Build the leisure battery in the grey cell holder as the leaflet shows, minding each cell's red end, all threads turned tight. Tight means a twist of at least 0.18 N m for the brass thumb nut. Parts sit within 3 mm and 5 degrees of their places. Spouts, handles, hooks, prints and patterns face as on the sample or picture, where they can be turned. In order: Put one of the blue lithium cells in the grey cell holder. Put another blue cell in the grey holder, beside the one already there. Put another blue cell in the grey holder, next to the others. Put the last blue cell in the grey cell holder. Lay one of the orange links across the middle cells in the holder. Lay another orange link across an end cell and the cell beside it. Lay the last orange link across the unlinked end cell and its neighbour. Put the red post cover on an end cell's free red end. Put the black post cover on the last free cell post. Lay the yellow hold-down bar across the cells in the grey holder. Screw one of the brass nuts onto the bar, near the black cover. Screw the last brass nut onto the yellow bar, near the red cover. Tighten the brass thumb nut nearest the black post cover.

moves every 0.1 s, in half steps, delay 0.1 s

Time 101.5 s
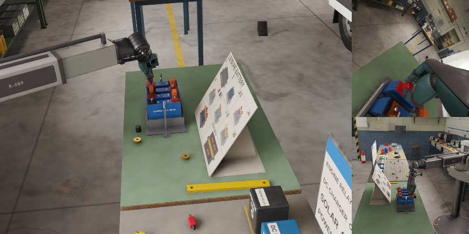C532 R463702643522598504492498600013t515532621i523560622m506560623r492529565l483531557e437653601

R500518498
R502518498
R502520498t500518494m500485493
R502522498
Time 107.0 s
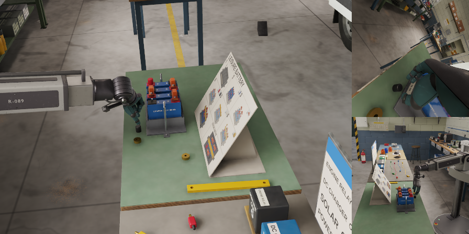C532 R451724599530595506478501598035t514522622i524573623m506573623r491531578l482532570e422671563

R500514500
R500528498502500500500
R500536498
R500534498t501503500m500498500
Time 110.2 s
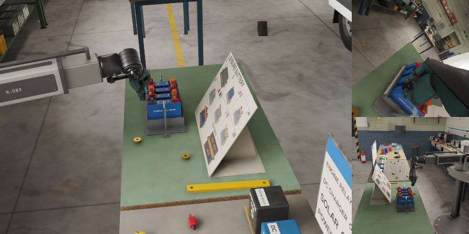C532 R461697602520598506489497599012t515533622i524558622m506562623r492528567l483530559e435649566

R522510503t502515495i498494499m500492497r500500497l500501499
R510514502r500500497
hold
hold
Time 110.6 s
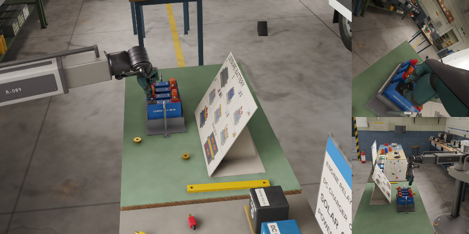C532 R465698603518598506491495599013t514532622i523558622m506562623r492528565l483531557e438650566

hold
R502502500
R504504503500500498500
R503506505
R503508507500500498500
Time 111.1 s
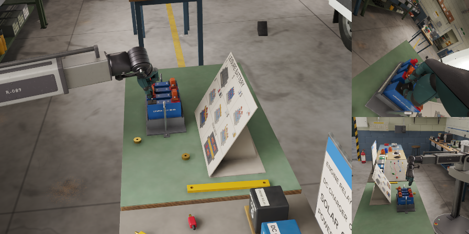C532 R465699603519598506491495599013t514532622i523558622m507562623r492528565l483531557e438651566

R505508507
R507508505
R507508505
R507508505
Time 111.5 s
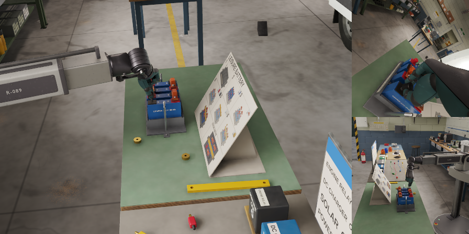C532 R466700604519598506491495599013t514532622i523558622m507562623r492528565l483531557e438652567

R505508505
R502510502
R500512500
R500514498t503517494r500501498
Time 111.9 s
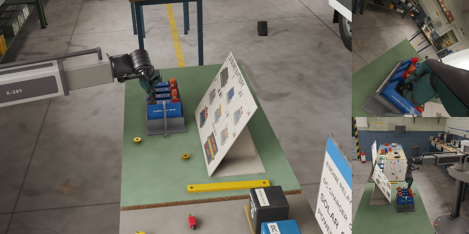C532 R466702605519598506491495599013t514532622i523558622m507562623r492528565l483531557e439654568

R500516498t504519493i499493498m499490496
R502516500t504521492i499492498
R502518500t504522491i499491497m499489495
R502518500
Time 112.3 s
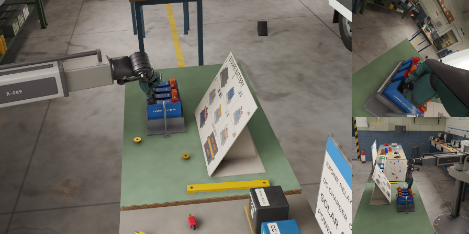C532 R466704605520598506491495599012t515533622i524558622m506562623r492529564l483531557e439655568

R502518500t503521492
R502518500
R502522500
R502524500
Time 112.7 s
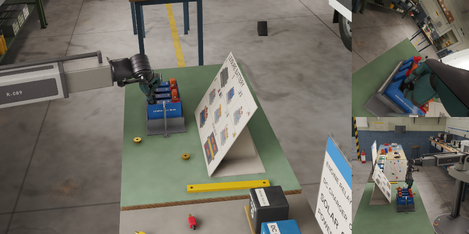C532 R466705605520598507491495599011t514533621i524558622m505562622r492529564l483531557e439657568

R504528501
R504532501
R502534500
R504502501500500500500
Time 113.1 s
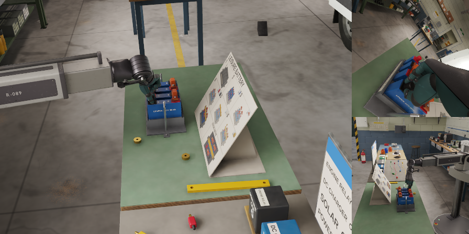C532 R466706605520598507491495599011t513533621i524557622m505561622r492529564l483531557e439657568

R504502501498500500500
hold
hold
hold
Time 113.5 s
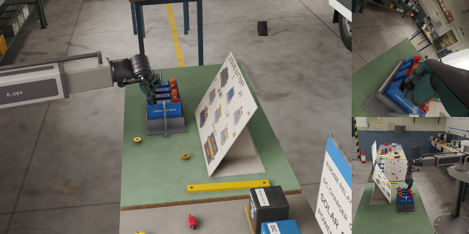C532 R466706605520598507492495600011t514533621i524558622m505561622r492529564l483531557e438657568

hold
R502512500
R502518500
R502518500
R502518500498500502500
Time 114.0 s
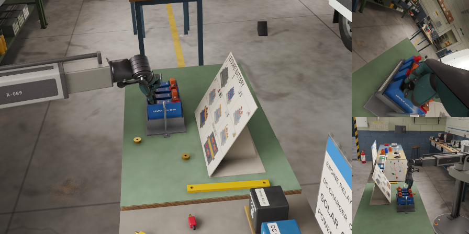C532 R466706605521598507492495600011t514533621i524558622m505561622r492529564l483531557e438657568

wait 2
R502516500t503516494i498494498m500493497
R502514500t501506498i499498499m500498499r500500499
Rt500499500i500501500m500501500r500500501l501500500
R502512500r499500500l499500500
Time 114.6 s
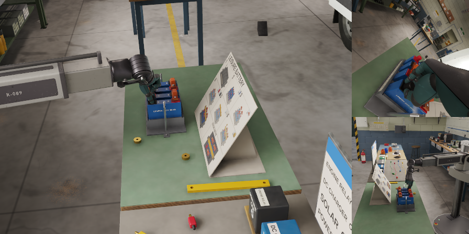C532 R466706605520598506492495600012t513532621i524558622m505562622r492529564l483531557e438657568

R502508500i501501500m500501500r500500499l499500500
R504502501t501500500i501503500m500501500r500500499l500500501
R504486499500502500500t501498500i501505501m500503500l501500500
R506466499502506500500t502500501i499508502m501501501r499502514l500502514
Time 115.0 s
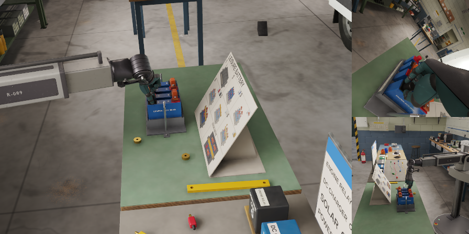C532 R466705605520598506492495600017t514530622i525561622m505564622r492529564l482531557e438656568

R516450499504520503500m501498501
R527446496507534505500t501501500
R537458496509546508500m501496500l500501504
R541472496509554509500t500507498i500496499m500499499
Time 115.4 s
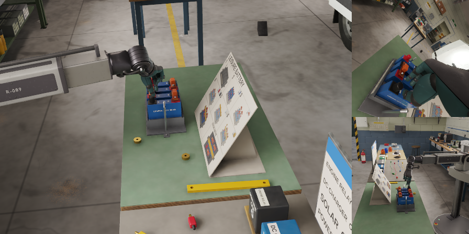C532 R471695604518598506514491599019t515530622i523567623m506562623r491531578l482533570e438648567

R543484499509560509500t501515495i499491498m500495497r500499497l501499498
R543490499509562509500t500502500i500496499m500498500r500501500l500500501
R540494500507562509500t500499502i501498500r500501500
R538498502505562509500i501501501
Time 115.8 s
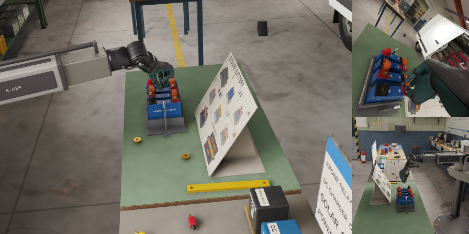C532 R479692604512599505555489583008t515537621i523561622m506559622r491532578l482532570e437647569

R536502504503562509500i500499500
R532506505503562509500i499500500r500499500l501500500
R527508506501560508500t501510497i499498500m500496499r500499498l501500499
R523510508498556510500t500501499i500502500m500500501r500499500l501500500
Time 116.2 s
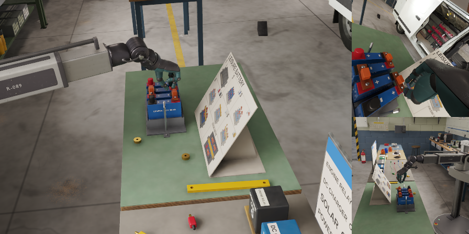C532 R486693605507600503586492551007t516537622i523560622m506558622r491531578l482532570e437646578

R519512505498550510500t499499500i501499500m500501500
R515514505499544508500
R514518504497538506500m500501500
R509520506497532506500r500500499
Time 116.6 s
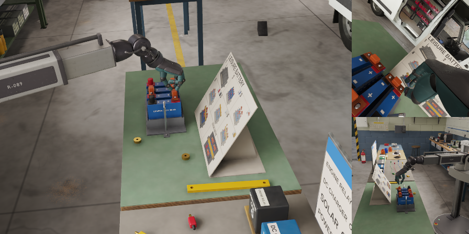C532 R489696606502600501598498521007t515537622i524560622m506559623r491531579l482532570e439647586

R508522503497522504500t500499500
R504524501498514502500
R502518500
R502508500500502502500
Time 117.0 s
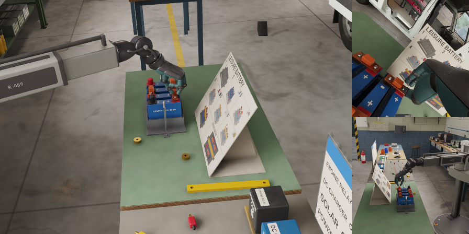C532 R490700607500600500600500509008t515536622i524559622m506559623r491531578l482532570e440650590

hold
R500500500500500500500
hold
Ri499499500
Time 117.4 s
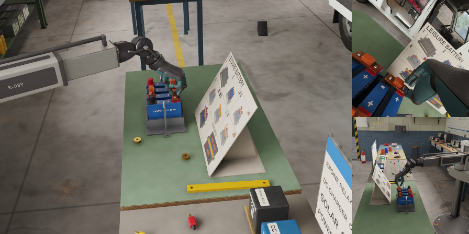C532 R489700607500600500600500509009t515536622i524560622m506559623r491531578l482532570e440650590

R500502500
R498504500
R498508500
R498510500
R500512500
